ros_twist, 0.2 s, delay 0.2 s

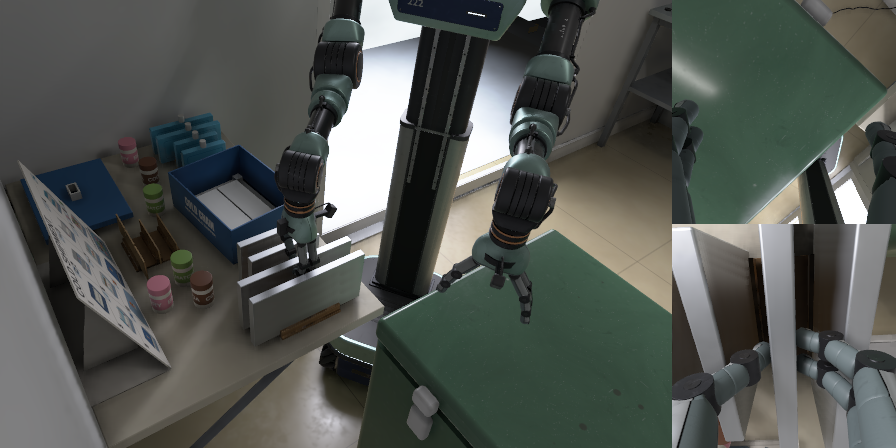R 619 -135 983, 0 -1 -100, 57 82 -1, 14, tips 0 -16 146, 12 15 146, -12 15 146. L 657 238 1086, 0 0 -100, 0 -100 0, 126, tips 0 75 145, 12 -74 147, -12 -74 147. Base. Camera 1366 175 1806, -72 -22 -66, -35 93 7

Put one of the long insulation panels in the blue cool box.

right_twist: {linear: {x: 0.001, y: -0.002, z: 0.018}, angular: {x: 0.00, y: 0.00, z: 0.00}}
right_gripper: {position: 0.000}
right_thumb: {thumb_x: 0.000, thumb_y: 0.000, thumb_z: 0.000}
right_index: {index_x: 0.000, index_y: 0.000, index_z: 0.000}
right_middle: {middle_x: 0.000, middle_y: -0.007, middle_z: -0.003}
left_twist: {linear: {x: 0.000, y: 0.000, z: 0.000}, angular: {x: 0.00, y: 0.00, z: 0.00}}
left_gripper: {position: 0.126}
left_thumb: {thumb_x: 0.000, thumb_y: 0.000, thumb_z: 0.000}
left_index: {index_x: 0.000, index_y: 0.000, index_z: 0.000}
left_middle: {middle_x: 0.000, middle_y: 0.000, middle_z: 0.000}
cmd_vel: {linear: {x: 0.000, y: 0.000}, angular: {z: 0.00}}
